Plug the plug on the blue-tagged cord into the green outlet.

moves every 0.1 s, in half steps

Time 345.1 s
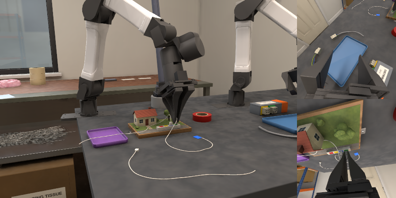C511 R522548419513590458594502533007 L620528438461562432435534568075

R449574533512500525500
R449572533510500524500
R449572533512500522500
R449570533512500522500
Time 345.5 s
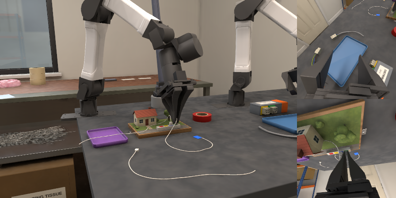C511 R522548419515588454594502533007 L620528438461562432435534568075

R449570533512500525500
R447570532512500525500
R447570532513500523500
hold
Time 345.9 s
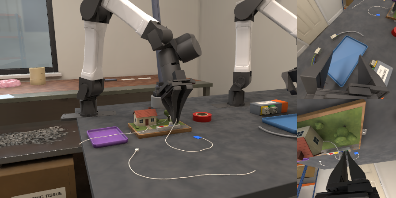C511 R522548419515586451594502533007 L620528438461562432435534568075

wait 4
R476538515508500513500
R496508499501500503505
R501504498500500500500
R500504500
hold
hold
hold
R501498498
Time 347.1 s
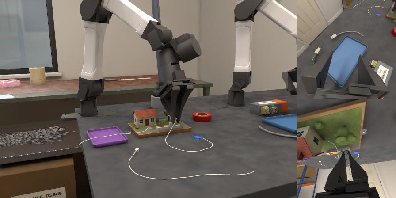C511 R522548418516586451595501532012 L620528438461562432435534568075

R501492498500500500500
R503492499
hold
hold
R504490493498500496500
R506488492
R506486494
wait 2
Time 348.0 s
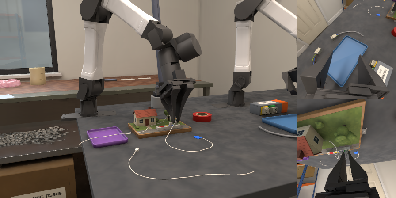C511 R522547418516586451595502533012 L620528438461562432435534568075

hold
R503488495498502496495
hold
R503490495499500497497
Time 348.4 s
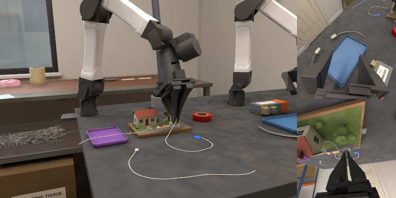C511 R522547418515586451595501532007 L620528438461562432435534568075

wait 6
R487512508506500506500
R470536523514498514500
R454554537520498523500
R440568546526498529500
R436570549
R436570549525498531500
hold
hold
hold
hold
hold
R433572549
R429576551524498533500
R427578555522498532500
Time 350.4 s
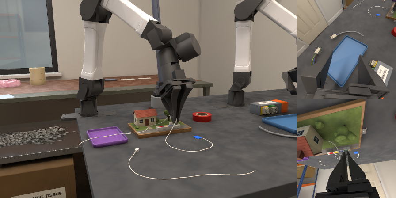C511 R522548419516586452594501533007 L620528438461562432435534568075

R423580554523498534500
R422582556
R418584558527498539500
hold
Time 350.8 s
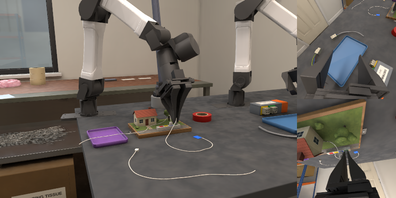C511 R522548419517585450594501533007 L620528438461562432435534568075

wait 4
R438562543522498529500
R458542527515500520500
R479522517508498510500
R495504504503498502506
R497500501502500501500
hold
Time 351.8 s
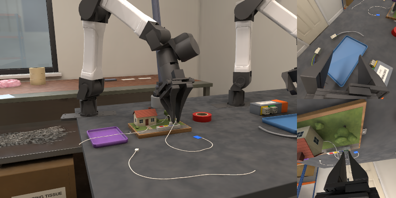C511 R522547419517584449594501533013 L620528438461562432435534568075

hold
R499500502
R499492502
R499482502
R505470503
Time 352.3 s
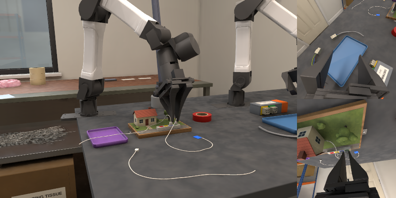C511 R522546419516585449594502533013 L620528438461562432435534568075

R504460501499500497512
R505446503496500495500
R502434508494500494518
R499422523492500494500
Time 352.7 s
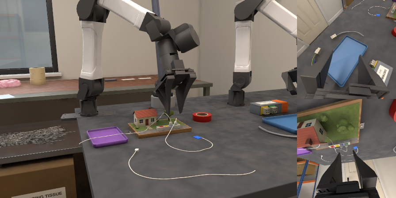C511 R522539420517584449594502533043 L620528438461562432435534568075

R493418536491500496508
R489432541491500496500
R488450535
R493470522
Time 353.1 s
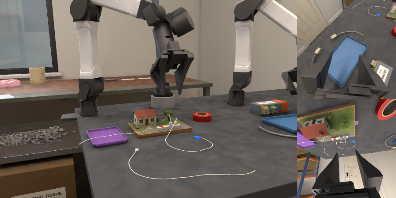C511 R520527427518581445594502534051 L620528438461562432435534568075

hold
R501488503
hold
hold
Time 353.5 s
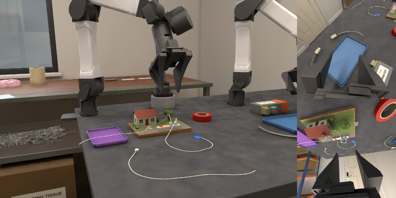C511 R519527428518582445594502534051 L620528438461562432435534568075

hold
hold
hold
hold
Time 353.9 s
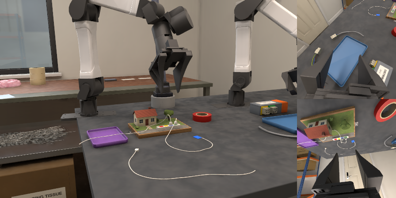C511 R519527428518582445594502534051 L620528438461562432435534568075

hold
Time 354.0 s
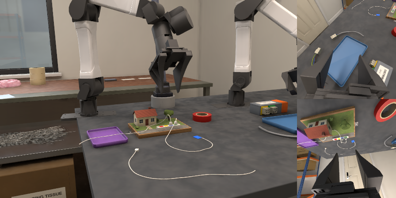C511 R519527428518582445594502534051 L620528438461562432435534568075

hold
hold
hold
hold
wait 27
done
